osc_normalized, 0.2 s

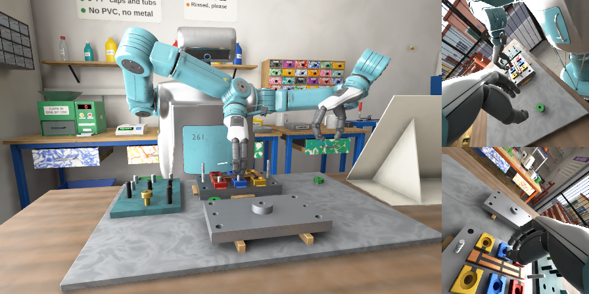R 454 37 961, 0 -2 -100, 97 -26 1, 9, tips 15 34 124, 24 58 125, 7 57 125. L 429 306 1035, 0 0 -100, -8 100 0, 41, tips 15 -18 124, 23 -74 126, 7 -74 125. Base. Camera 1033 -118 1136, -96 18 -19, 18 98 0

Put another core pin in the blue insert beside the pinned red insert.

[-0.008, -0.079, 0.172, 0.002, 0.000, 0.109, 0.63, -0.001, -0.029, 0.000, 0.000, 0.020, 0.000, 0.000, 0.048, 0.000, 0.000, 0.000, 0.000, 0.000, 0.000, 0.000, 0.15, 0.000, 0.000, 0.000, 0.000, 0.000, 0.000, 0.000, 0.000, 0.000, 0.000, 0.000, 0.000]
